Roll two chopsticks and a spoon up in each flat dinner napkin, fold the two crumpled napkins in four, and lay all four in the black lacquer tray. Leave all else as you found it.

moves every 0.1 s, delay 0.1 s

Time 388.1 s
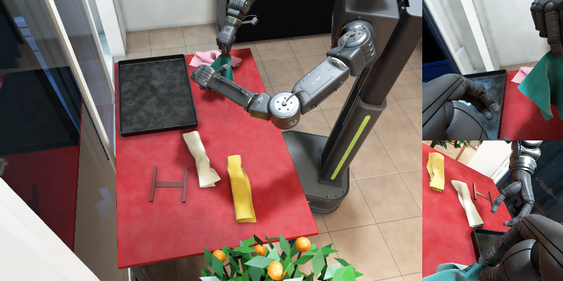C554 R511733535495599489443488418000t510529606i520540605m508543607r491536547l482535543e571676616 L491740501527590535565509425030t513482604i520439605m505439605r492466555l482467550e553698424

R496497502497516499500 L508501482505485497500
R496497502497516499500 L509501483506485497500
R495498502497516500500 L510502484506486497500
R495498502497517500500 L511503485506486497500
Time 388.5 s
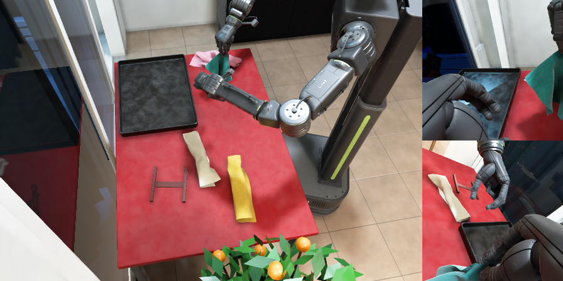C554 R509733535494599486429486431000t510529606i520540605m508543607r491536547l482535543e571675616 L493740495523586545578511438030t513482604i520439605m505439605r492466555l482467550e560697416

R496498502497517500500 L512503485506486498500
R496498502497517500500 L513503485507485498500
R496498501497516500500e499507498 L514504486507485499500
R496498501497516500500e499506498 L514505487507486499500
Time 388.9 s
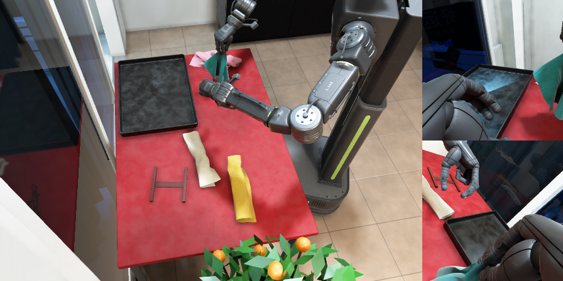C554 R507732536491598484417484447000t510529606i520540605m508543607r491536547l482535543e571677617 L497741490517582555588513454030t513482604i520439605m505439605r492466555l482467550e568695409

R496498501497516500500 L514505488507486499500
R496499501497516500500 L514505489507487499500
R496499500498515500500 L513505490506487500500
R497499500498513500500 L512505491505489500500
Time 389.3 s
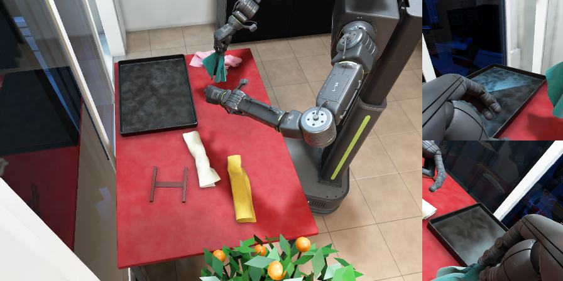C554 R505732536489598483408483464000t510530606i520540605m508543607r491536547l482535543e571680615 L501743486508577564594516470030t513482604i520439605m505439605r492466555l482467550e574692404

R498499500499511500500 L511504493505491500500
R498499501499508500500 L509503495504493500500
R499499501499506500500 L508502498503495500500
hold
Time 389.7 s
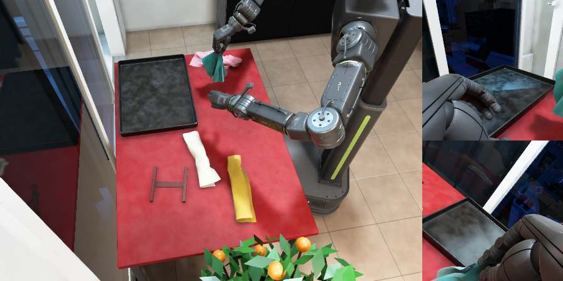C554 R504732536487598483405483475000t510530606i520540605m508543607r491536547l482535543e570682614 L504745484501573568596517480030t513482604i520439605m505439605r492466555l482467550e577689402

hold
L502499501
hold
hold
hold
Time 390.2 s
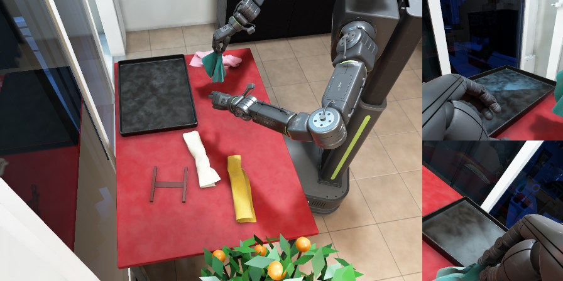C554 R503732536487598483404483476000t510530606i520540605m508543607r491536547l482535543e570682614 L504745484501573568597517481030t513482604i520439605m505439605r492466555l482467550e577689402

hold
hold
L501499502
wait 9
L503500507500499499500t500503500i500497500m500497500
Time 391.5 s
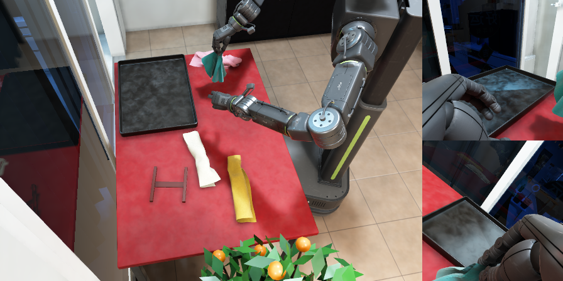C554 R503732536487598483404483476000t510530606i520540605m508543607r491536547l482535543e570682614 L504745484501573568597517481030t513482604i520439605m505439605r492466555l482467550e577689402

L503501512501497499500t500509500i500491500m500491500
L503502518501495498500t500514500i500486500m500486500e497518506
L502503521501494497500t500516500i500485500m500485500
L502503522502494497500t500511500
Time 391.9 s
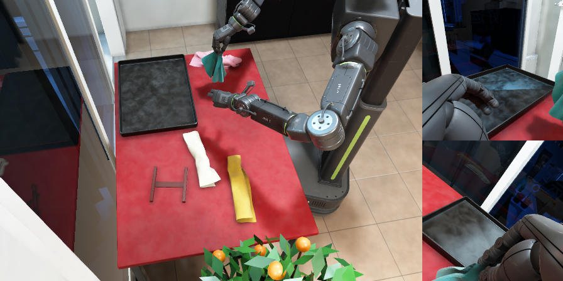C554 R503732536487598483404483476000t510530606i520540605m508543607r491536547l482535543e570682614 L504746489500572569598515485057t512495605i520425605m505426605r492466555l482467550e577694404

L502503522502494497500i500495500
L502504522502494497500m500498500
L502504522502494497500
L502505522502495497500
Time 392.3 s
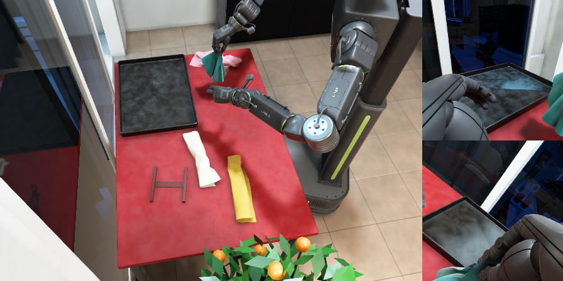C554 R503732536487598483404483476000t510530606i520540605m508543607r491536547l482535543e570682614 L505747496498571571599511492068t512501605i520420605m505421605r492466555l482467550e576703407

L502505522502495498500
L502505522502495498500
L502505522502495498500
L501505521502495497500
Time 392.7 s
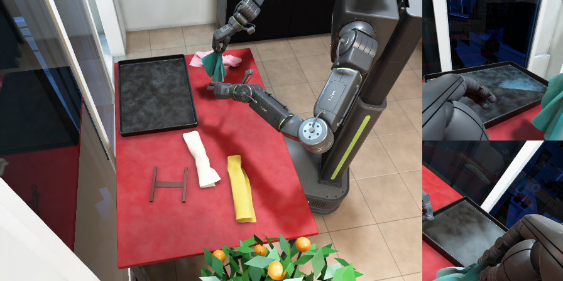C554 R503732536487598483404483476000t510530606i520540605m508543607r491536547l482535543e570682614 L505749503495569572600508499068t512501605i520420605m505421605r492466555l482467550e576712412

L501506521502496497500
L500506521502496498500
L500506522502496498500
L500506522502496498500
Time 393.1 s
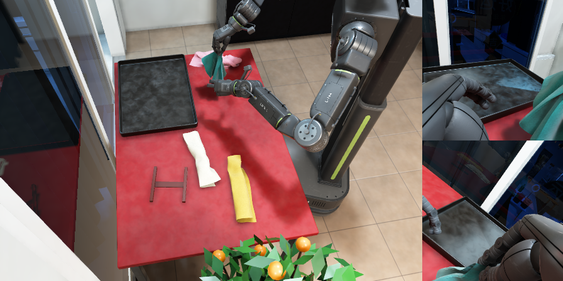C554 R503732536487598483404483476000t510530606i520540605m508543607r491536547l482535543e570682614 L504751511494567574600505504068t512501605i520420605m505421605r492466555l482467550e575719418

L500507521502496498500
L500508521502497498500
L499508520502497499500
L499509520501497499500
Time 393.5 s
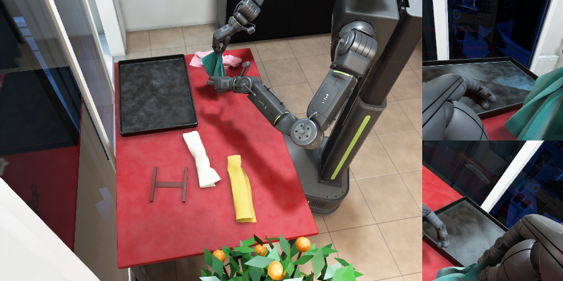C554 R503732536487598483404483476000t510530606i520540605m508543607r491536547l482535543e570682614 L504754518493566575600502508068t512501605i520420605m505421605r492466555l482467550e575726425

L499509520501497499500
L499508518501498499500
L499507516501498499500
L500506512
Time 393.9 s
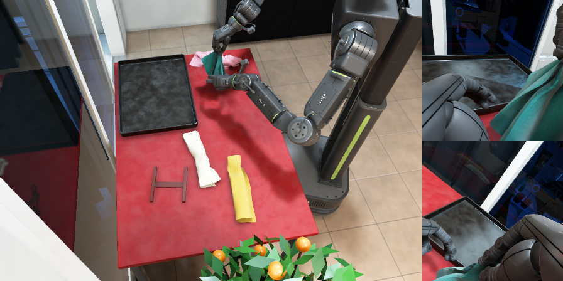C554 R503732536487598482404483476000t510530606i520540605m508543607r491536547l482535543e570682614 L503757524491565576599501511068t512501605i520420605m505421605r492466555l482467550e574731432

L500505509501499499500
hold
hold
hold
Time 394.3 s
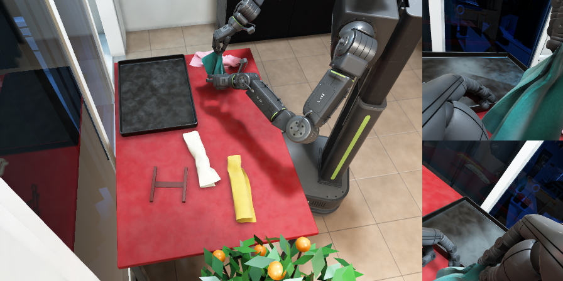C554 R503732536487598482404483476000t510530606i520540605m508543607r491536547l482535543e570682614 L503758526491564576599500511068t512501605i520420605m505421605r492466555l482467550e574732434

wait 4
L501500499
hold
hold
L501499500
hold
Lt500498500i500503500m500502500
L501498501t500495500i500505500m500505500
Li500505500
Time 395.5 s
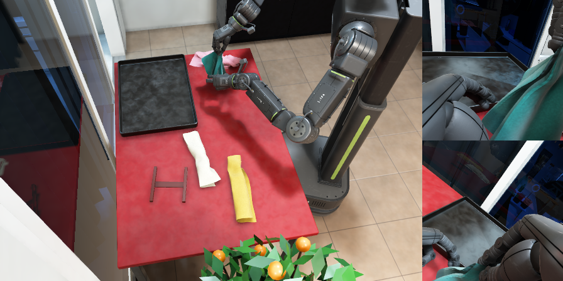C554 R503732536487598482404483476000t510530606i520540605m508543607r491536547l482535543e570682614 L503759526491564576599500511066t512500605i520422605m505422605r492466555l482467550e574732434

L501497501t500496500i500506500m500505500
L501497501t500496500i500505500m500505500
L501497501t500496500i500505500m500505500
L501497501t500496500i500505500m500505500
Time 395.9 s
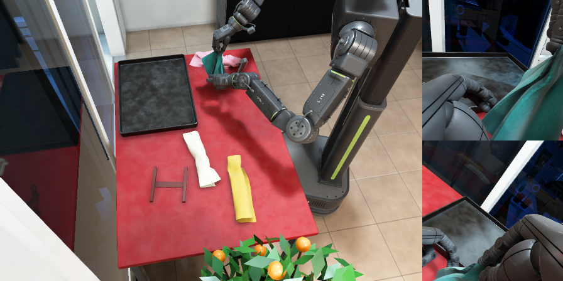C554 R503732536487598482404483476000t510530606i520540605m508543607r491536547l482535543e570682614 L503758526491564576599500511054t513495605i520429605m505428605r492466555l482467550e574732434

Lt500496500i500505500m500505500
L501497500t500496500i500505500m500505500
Lt500496500i500505500m500505500
L501498500t500496500i500505500m500505500
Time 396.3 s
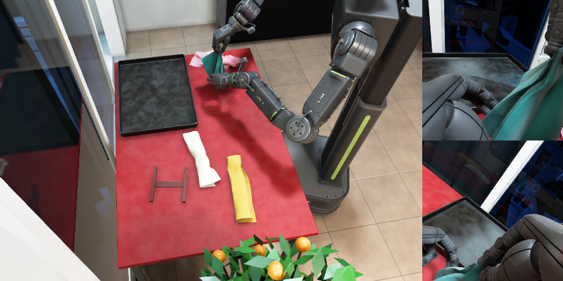C554 R503732536487598482404483476000t510530606i520540605m508543607r491536547l482535543e570682614 L503757526491564576599500511043t513490605i520435605m505434606r492466555l482467550e574732434

L501498501t500496500i500505500m500505500
Lt500496500i500505500m500506500
Lt500495500i500505500m500506500
Lt500495500i500505500m500506500
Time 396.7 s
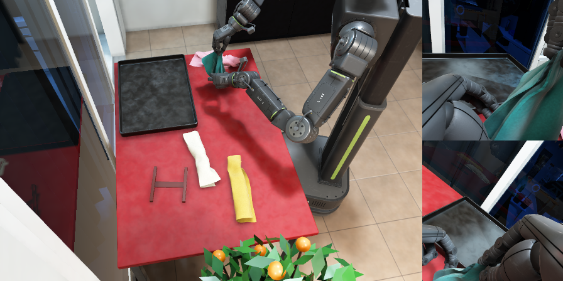C554 R503732536487598482404483476000t510530606i520540605m508543607r491536547l482535543e570682614 L503757526491564576599500511032t513485605i520441605m505441606r492466555l482467550e574732434

Lt500495500i500505500m500506500
Lt500495500i500505500m500506500
Lt500495500i500505500m500506500
Lt500495500i500505500m500506500
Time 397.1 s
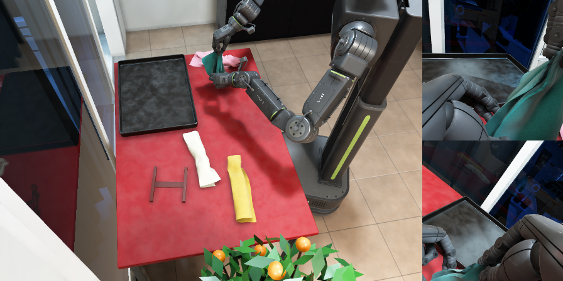C554 R503732536487598482404483476000t510530606i520540605m508543607r491536547l482535543e570682614 L503757527491564576599500511019t513480605i520448605m505448606r492466555l482467550e574732434

Lt500495500i500505500m500506500
Lt500494500i500505500m500506500
Lt500494500i500505500m500506500
Lt500494500i500506500m500506500
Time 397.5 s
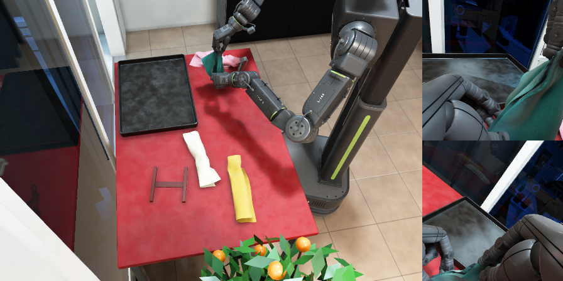C554 R503732536487598482404483476000t510530606i520540605m508543607r491536547l482535543e570682614 L503757527491564576599500511006t513473605i520454606m505456606r492466555l482467550e574732434

Lt500494499i500506499m500506499
Lt500494499i500506498m500504499
hold
Lt500492498i499503499m499505497
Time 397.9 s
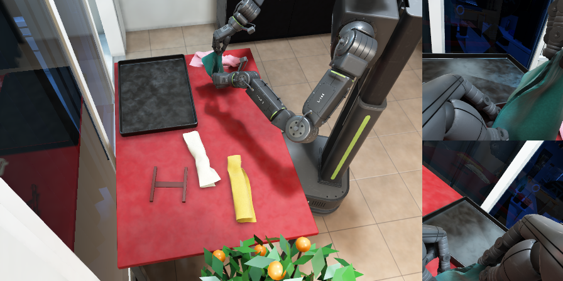C554 R503732536487598482404483476000t510530606i520540605m508543607r491536547l482535543e570682614 L503757527491564576599500511000t513472605i521459605m506459607r492466555l482467550e574732434

Lt501487496i498504498m499507496r500500498l500500498
Lt501485495i497506498m498508495
Lm498508496r500500498l501500498
Lr500500498l501500498
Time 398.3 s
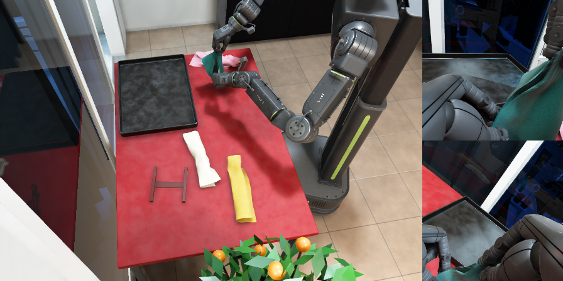C554 R503732536487598482404483476000t510530606i520540605m508543607r491536547l482535543e570682614 L503757527491564576599500511000t513471605i520458606m505459606r492466553l482467548e574732434

Lr500500498
Lr500500498l500500498
Lr500500498l500500498
Lr500500498
Lr500500498l500500498
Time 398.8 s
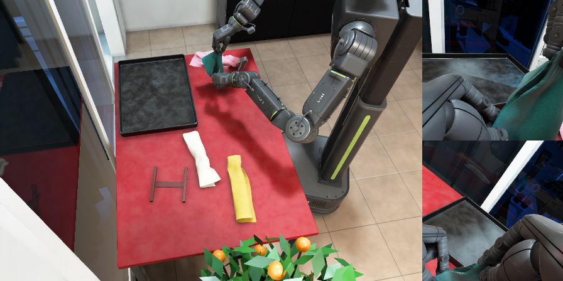C554 R503732536487598482404483476000t510530606i520540605m508543607r491536547l482535543e570682614 L503757527491564576599500511000t512471605i520458605m504459606r492466550l482467545e574732434

Lr500500498
Lr500499498l500499499
Ll500499499
hold
Lr499499499l500499499
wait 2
R501500498499500500500 L502499496499500501500
R501501495497500499500 L502499491497500501500r500499500e498493492
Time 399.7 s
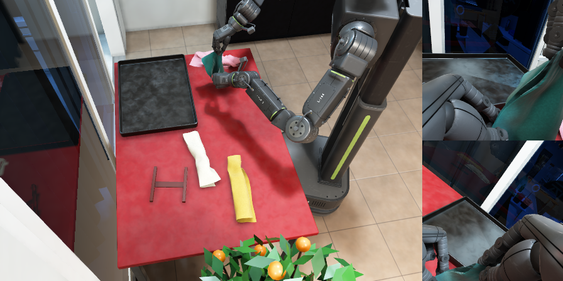C554 R503732536487598482404483476000t510530606i520540605m508543607r491536547l482535543e570682614 L503757526491564576599500511000t512471605i520458605m504459606r491464547l482465543e574732434

R500502491495500499500 L503498485495500501500
R500503489493500498500 L503498480494501501500
R500503487492499498500 L503497477494501501500
R500504487491499498500 L503496476493501501500
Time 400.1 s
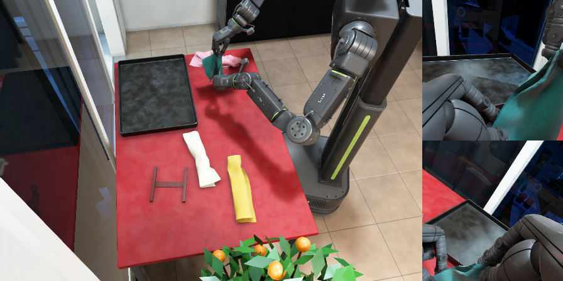C554 R503733532489596475404483477000t510530606i520540605m508543607r491536547l482535543e570685613 L503756520491569572599502511000t512471605i520458605m504459606r491464547l482465543e574728429

R500504487491499499500e498507495 L503496476492500502500
R500504487491499499500e499507496 L503496477492500502500
R500504487491499498500 L503496477492501502500
R500504487492499498500 L503495477492501501500
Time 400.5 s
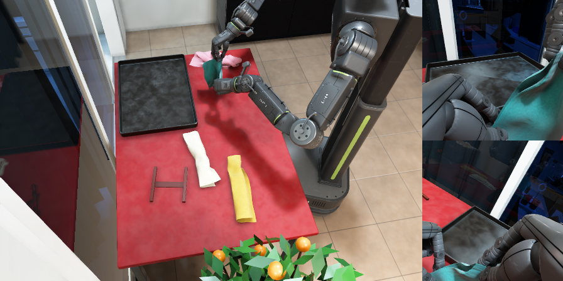C554 R503734527491593465404483478000t510530606i520540605m508543607r491536547l482535543e569687611 L504755512490575565599505510000t512471605i520458605m504459606r491464547l482465543e575723422

R499504487492500498500 L502495477492501501500
R499504487491500498500 L502494477492500501500
R500504486491499498500 L502493477492500502500
R500504486491499498500 L503493477492500502500
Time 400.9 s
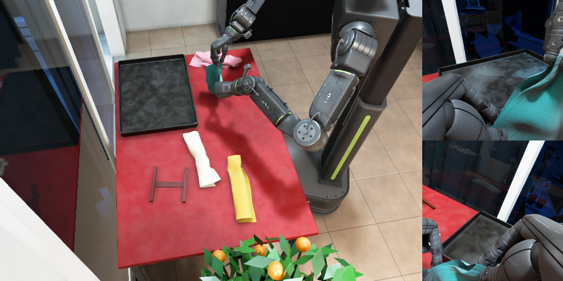C554 R502736522494590456404483479000t510530606i520540605m508543607r491536547l482535543e569691609 L504754503489581558599507509000t512471605i520458605m504459606r491464547l482465543e575718417

R500504487491499499500 L503492477492501502500
R500504487491500499500 L503492478492501502500
R500504487491500499500 L502491478492501502500
R500504486491499498500 L502491478491500502500
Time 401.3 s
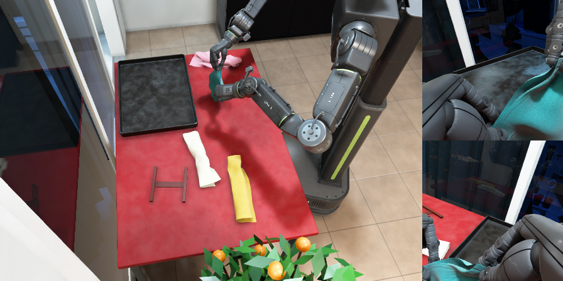C554 R502737516496585447404483480000t510530606i520540605m508543607r491536547l482535543e569695607 L505752495487585550599511507000t512471605i520458605m504459606r491464547l482465543e577712412

R500505486490499498500 L502490478491500502500
R499505486490499498500 L502489479491500502500
R500505486490499498500 L502489479491500502500
R500504486491499498500 L502489480491500502500
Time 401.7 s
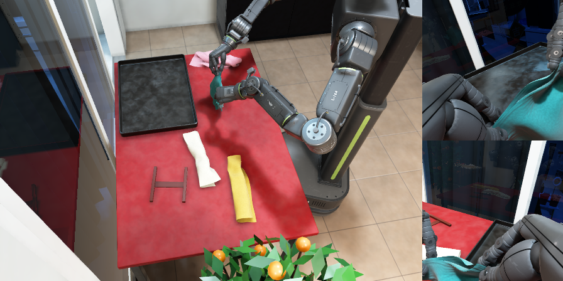C554 R501739511499578437403483480000t510530606i520540605m508543607r491536547l482535543e568699603 L505748487485590541599514506000t512471605i520458605m504459606r491464547l482465543e578706408

R500504487491500499500 L502490482492500502500
R500503488492500499500 L502490484493500502500
R500503491494500499500 L502492488494499501500
R500502494496499499500 L502493491495499501500
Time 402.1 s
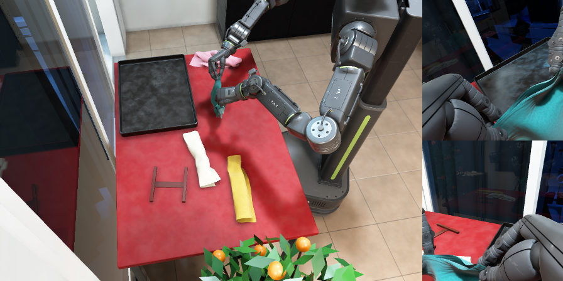C554 R501740506501571430403483482000t510530606i520540605m508543607r491536547l482535543e568702600 L505745480483593533598517505000t512471605i520458605m504460606r491464547l482465543e579701405

R501501497497500500500 L501496495
R501500499498500500500 L501497497
hold
hold
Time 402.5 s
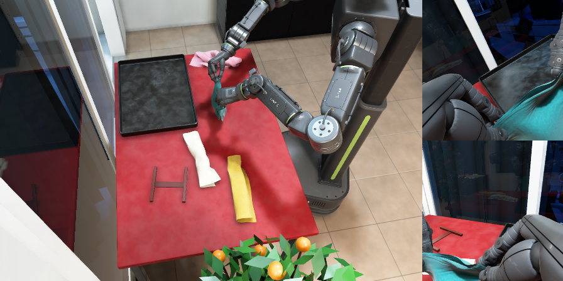C554 R500741505501570428403483482000t510530606i520540605m508543607r491536547l482535543e568703599 L505745479482594530598517505000t512471605i520458605m504460606r491464547l482465543e579700404

hold
hold
hold
hold
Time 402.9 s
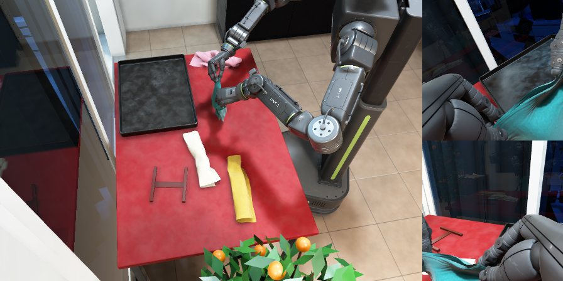C554 R500741505501570428403483482000t510530606i520540605m508543607r491536547l482535543e568703599 L505745479482594530598517505000t512471605i520458605m504460606r491464547l482465543e579700404

hold
hold
hold
hold
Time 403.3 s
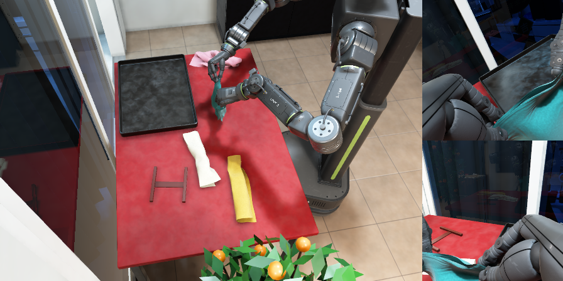C554 R500741505501570428403483482000t510530606i520540605m508543607r491536547l482535543e568703599 L505745479482594530598517505000t512471605i520458605m504460606r491464547l482465543e579700404

hold
hold
R499502497 L498501497498500500500
R495505492501500501500 L495503493497501500500
R492508487 L492505488495501500500
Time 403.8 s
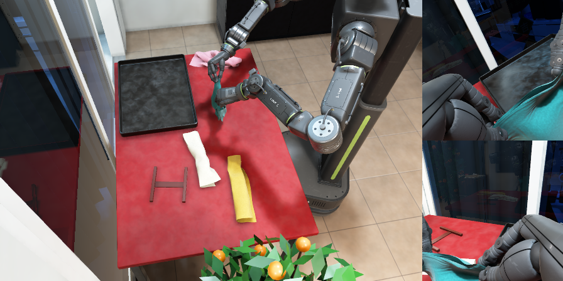C554 R500742504501570428403483482000t510530606i520540605m508543607r491536547l482535543e568703598 L504745478482594529598517505000t512471605i520458605m504460606r491464547l482465543e579700404

R490510485502500501500 L491507485495500500500
R491512484 L492508485494500500500e497497500
R493515485502501500500e493499476 L493510485494500500500
R496517487502501500500e496503478 L495512487493501500500
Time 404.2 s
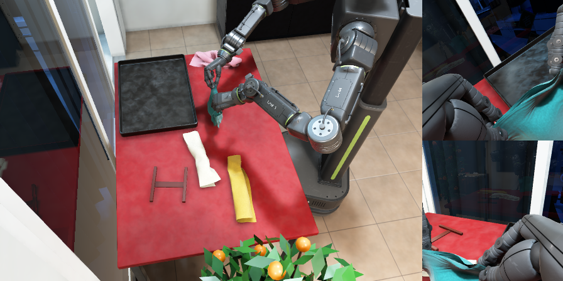C554 R496746498501571430403483481000t510530606i520540605m508543607r491536547l482535543e565703590 L501748473483596523598517503000t512471605i520458605m504460606r491464547l482465543e578699404

R499519490502501501500m497490495 L498515489493501500500
R505521493502500502500 L502517492494501501500
R509521496501500503500 L507518494495501502500
R514520498501500504500 L511517497496500504500
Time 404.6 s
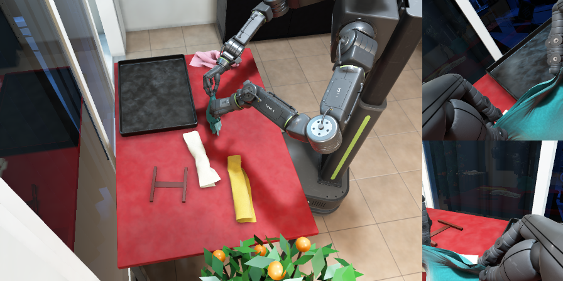C554 R496753495500573431404482481000t510530606i520540605m507543608r491536547l482535543e566708586 L500754469482597516598518501000t512471605i520458605m504460606r491464547l482465543e579700404

R516518499500501505500 L515517499497500505500
R516517501500501505500 L516516500497500505500
R516516501500501505500 L517515501497501505500
R516515502500500505500 L517515501498501506500
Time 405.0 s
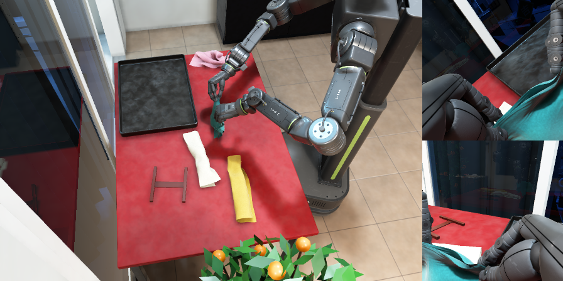C554 R501760495495573431405476482000t510530606i520540605m507543608r491536547l482535543e572718586 L505760468477596512597524499000t512471605i520458605m504460606r491464547l482465543e581702404

R516515502500500505500 L517515501499501506500
R516515502500500505500 L517515501499501506500
R517515501500500505500 L517515502499501505500
R517515502500501505500 L517515502500501505500
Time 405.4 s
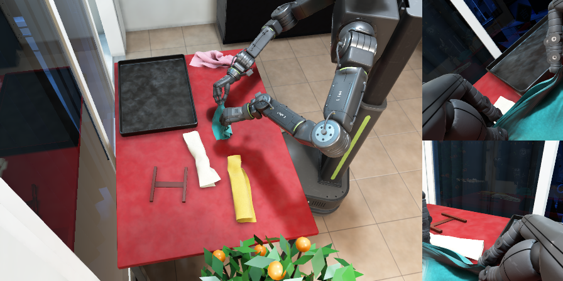C554 R506765495491572432406471482000t510530606i520540605m507543608r491536547l482535543e579726586 L510766468470595511595530498000t512471605i520458605m504460606r491464547l482465543e585704404

R517515502500501505500 L517515502500501505500
R517515502500501504500 L518514501500501506500
R517514502500500504500 L518514501500501506500
R517513503500500504500 L518514502500501506500
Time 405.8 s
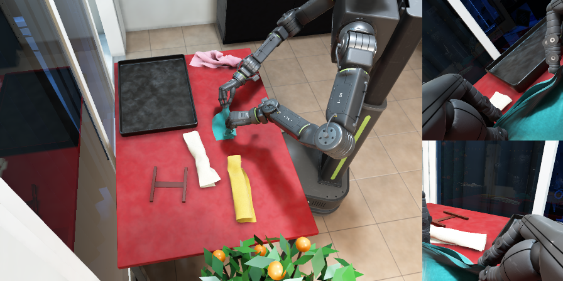C554 R512770495487572432407466483000t510530606i520540605m507543608r491536547l482535543e587734585 L516771469464593512593537497000t512471605i520458605m504460606r491464547l482465543e589707404

R518513503501500505500 L518514503500501505500
R518513503501500505500 L519513503500501505500
R518513503500501505500 L519513503500501505500
R519513503500501504500 L520512502501502506500
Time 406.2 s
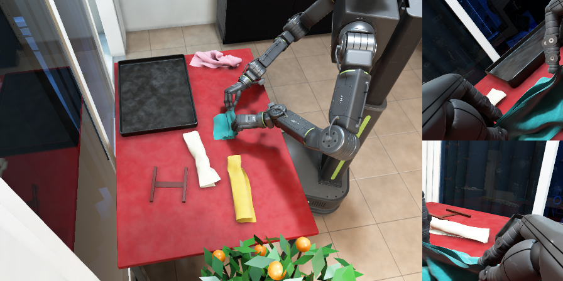C554 R517775496483572432409461482000t510530606i520540605m507543608r491536547l482535543e595739585 L522776470458590512591542496000t512471605i520458605m504460606r491464547l482465543e593711404

R519512503500501504500 L520512502501502506500e510506502
R519512503500500504500 L520512503501503506500
R519512504500500505500 L519511503501503505500
R518511504500500504500 L518510503502503505500
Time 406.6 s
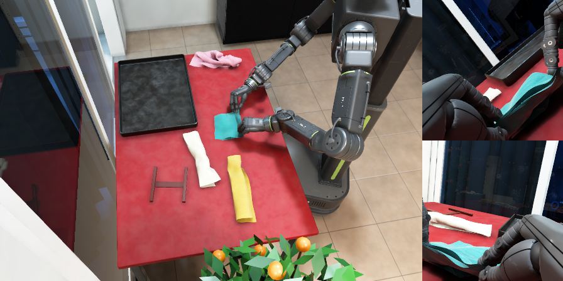C554 R523779497479571433411457483000t510530606i520540605m507543608r491536547l482535543e603744584 L528780470453587515587548494000t512471605i520458605m504460606r491464547l482465543e597713405

R517509504500501504500 L516508502502502504500
R513507503 L514506502502502503500
R510505502500500502500 L511504501502502502500
hold
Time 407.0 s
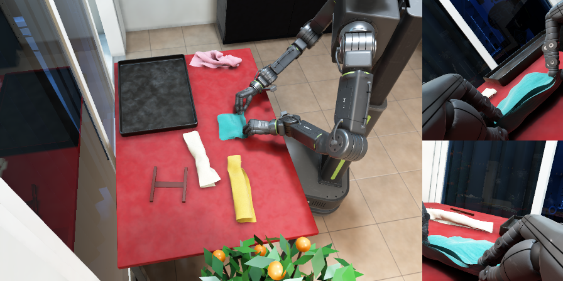C554 R528782498476570433413454483000t510530606i520540605m507543608r491536547l482535543e610746582 L532782471450584518585552493000t513471605i520458605m504460606r491464547l482465543e600714405

R503501501500500501500 L503500501
hold
hold
hold
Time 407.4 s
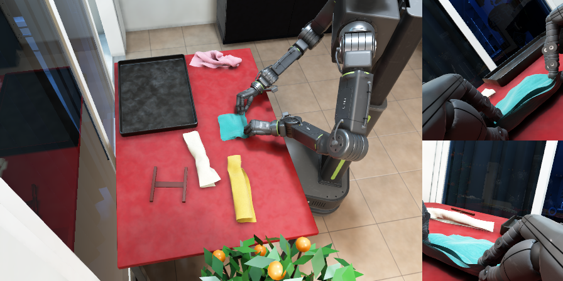C554 R528783498475570433413453483000t510530606i520540605m507543608r491536547l482535543e611747582 L533783471449584519585553493000t513471605i520458605m504460606r491464547l482465543e600715405

R501499501t503516495i499498499m497492495l500500501 Lt501487496i499504498m501505496l500500501
Rt503506498i500506501m498501497r501498502 Lt501495498i500496500m502496498r500500502l501501503
Rt503495499i501513502m499512499r500499504l501498504 Lt500504499i501488500m501486500r500503505l501502506
Rt503491499i501517501m499515499r500499505l501498506 Lt500508500i500488500m500484500r500502507l500501504
Rt501489499i500516499m499512499r500499504 Lt500509500i500486499m499487500
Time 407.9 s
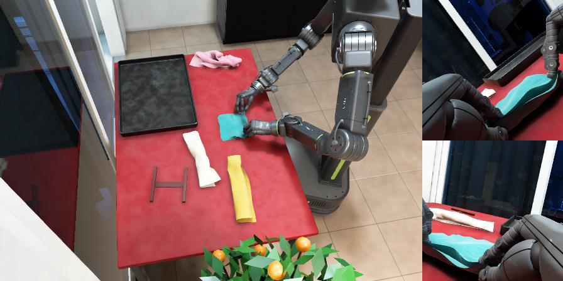C554 R528783498475570433413453483006t512529605i520546607m506550606r492535550l482534545e611747582 L533783471450584519585553492007t513472604i520453606m506451605r491466551l482467547e600714405

Rt500494500i500509498m500505499r500500502 Li500492499r500500503l500500501
Rt500498500i500504499r500500502 Li500496500m500498500l500500501
Rl500500501 Ll500500501
Rr500500502 Lr500500501l500500501
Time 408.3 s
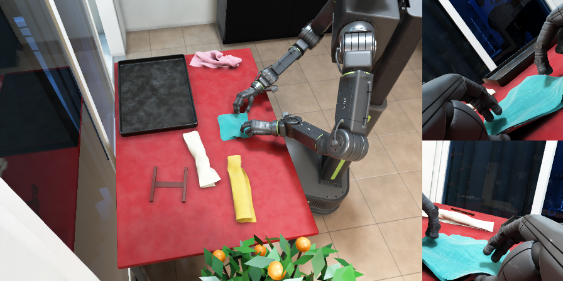C554 R528783498475570433413453483025t513521605i520558605m506558605r492534555l482533550e611747582 L533783471450584519585553492025t513479604i520442605m505442605r491466555l481467549e600714405

hold
Ll501500501
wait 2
R505496503 L505497500
R509492507 L508494501
R513486513 L513489501
R514481518501500500500 L515485502
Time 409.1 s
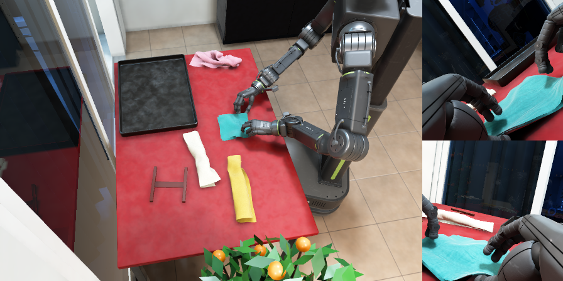C554 R530781499475570433413453483025t513521605i520558605m506558605r492534555l482533550e613747585 L534782471450584519585552492025t513479604i520442605m505442605r491466556l482467550e600713404

R512476524503501499500 L514478504502501498500
R508473528505502498500e500491535 L511474506504502495500
R504473532507504498500e495488536 L506472509506504492500
R500475534509504497500e492486535 L503473510507505491500
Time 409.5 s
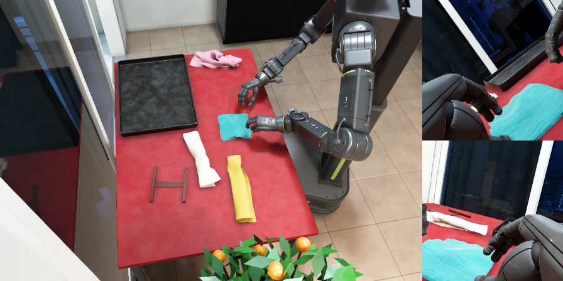C554 R534773507475573436412455483025t513521605i520558605m506558605r492534555l482533550e614744597 L539774472453585522586550493025t513479604i520442605m505442605r491466556l482467550e599706401

R497479537509504498500e492484534 L499474513508506490500
R496482538508503498500 L495476515508506490500
R495485540508503498500 L491478518509507491500
R494486540507503498500 L488480520509507492500
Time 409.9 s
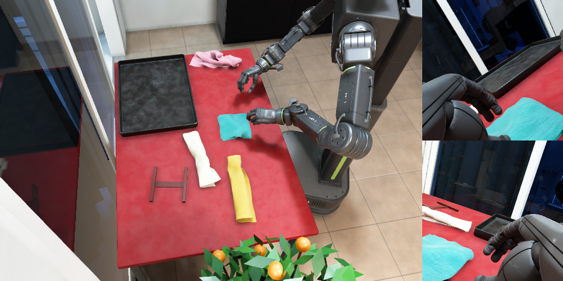C554 R533766520474580445410459483025t513521605i520558605m506558605r492534555l482533550e612739608 L538766477465588532591540491025t513479604i520442605m505442605r491466556l482467550e594698399

R494487541507502498500 L485481522509508492500
R494489541507502498500 L482482523508508492500
R494490541507502498500 L481484524508509493500
R494491541507502499500 L480486524508508493500
